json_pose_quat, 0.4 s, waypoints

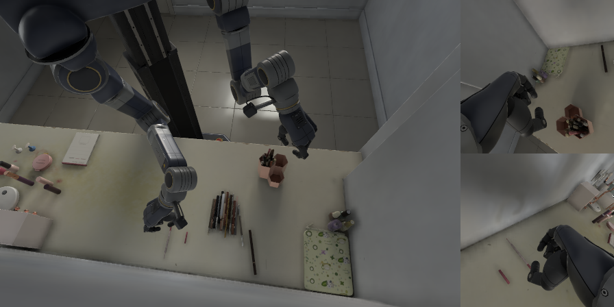R 373 -299 66, 19 -7 -98, -34 -94 0, 12, tips 17 28 106, 18 66 108, 6 44 74, -10 40 66, -21 39 60. L 466 126 233, 0 0 -100, -100 0 0, 10, tips 17 -29 107, 18 -65 108, 6 -43 74, -10 -40 66, -22 -39 60. Camera 631 -180 841, -39 24 -89, 61 79 -5
{"right": {"position": [0.373, -0.299, 0.066], "rotation": [0.018, 0.980, -0.173, 0.101], "gripper": 0.012, "thumb": [0.017, 0.028, 0.106], "index": [0.018, 0.066, 0.108], "middle": [0.006, 0.044, 0.074], "ring": [-0.010, 0.040, 0.066], "little": [-0.021, 0.039, 0.060]}, "left": {"position": [0.466, 0.126, 0.233], "rotation": [0.001, 0.707, -0.707, -0.001], "gripper": 0.010, "thumb": [0.017, -0.029, 0.107], "index": [0.018, -0.065, 0.108], "middle": [0.006, -0.043, 0.074], "ring": [-0.010, -0.040, 0.066], "little": [-0.022, -0.039, 0.060]}}

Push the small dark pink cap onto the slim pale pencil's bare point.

{"right": {"position": [0.372, -0.299, 0.047], "index": [0.017, 0.066, 0.107], "ring": [-0.010, 0.040, 0.067]}, "left": {"position": [0.465, 0.126, 0.214], "rotation": [0.000, 0.707, -0.707, -0.001], "ring": [-0.010, -0.040, 0.067], "little": [-0.021, -0.039, 0.060]}}
